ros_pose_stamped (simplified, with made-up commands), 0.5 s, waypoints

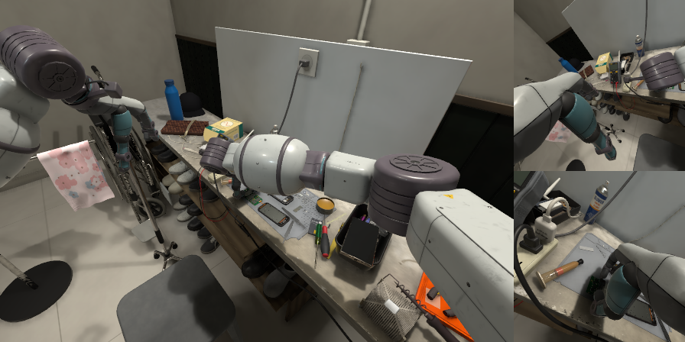R 870 87 10, 1 -1 -100, 70 -71 1, 18, tips 24 31 133, 26 84 135, 8 54 86. L 726 346 274, 0 0 -100, -100 0 0, 119, tips 22 14 152, 30 -130 154, 6 -130 154. Camera 262 7 574, 79 7 -60, 8 -100 0
right_pose: {position: {x: 0.8702, y: 0.0869, z: 0.0104}, orientation: {x: 0.926, y: 0.378, z: 0.002, w: 0.007}}
right_gripper: {position: 0.0179}
right_thumb: {thumb_x: 0.0238, thumb_y: 0.0310, thumb_z: 0.1333}
right_index: {index_x: 0.0259, index_y: 0.0843, index_z: 0.1354}
right_middle: {middle_x: 0.0084, middle_y: 0.0544, middle_z: 0.0860}
left_pose: {position: {x: 0.7263, y: 0.3460, z: 0.2745}, orientation: {x: 0.707, y: -0.707, z: 0.000, w: 0.000}}
left_gripper: {position: 0.1190}
left_thumb: {thumb_x: 0.0215, thumb_y: 0.0135, thumb_z: 0.1519}
left_index: {index_x: 0.0299, index_y: -0.1296, index_z: 0.1536}
left_middle: {middle_x: 0.0058, middle_y: -0.1301, middle_z: 0.1545}

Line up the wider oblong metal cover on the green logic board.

right_pose: {position: {x: 0.8702, y: 0.0870, z: 0.0059}, orientation: {x: 0.926, y: 0.378, z: 0.002, w: 0.007}}
right_gripper: {position: 0.0157}
right_thumb: {thumb_x: 0.0238, thumb_y: 0.0323, thumb_z: 0.1326}
right_index: {index_x: 0.0263, index_y: 0.0816, index_z: 0.1344}
right_middle: {middle_x: 0.0084, middle_y: 0.0544, middle_z: 0.0859}
